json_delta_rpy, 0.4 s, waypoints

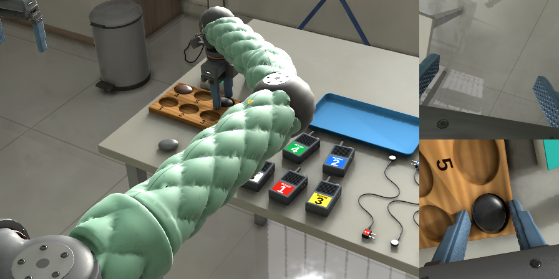R 996 -29 29, 0 0 -100, 99 -11 0, 46. L 731 347 263, 0 0 -100, 0 100 0, 110. Camera -339 -717 1015, 70 39 -60, 44 -90 -7

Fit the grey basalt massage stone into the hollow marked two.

{"right": {"position": {"x": -29.0, "y": 8.5, "z": 34.3}, "rotation": {"roll": 0.0, "pitch": -0.2, "yaw": 6.3}, "grip": 0.57}, "left": {"position": {"x": 0.2, "y": 0.1, "z": -0.2}, "rotation": {"roll": 0.0, "pitch": -0.1, "yaw": 0.0}}}
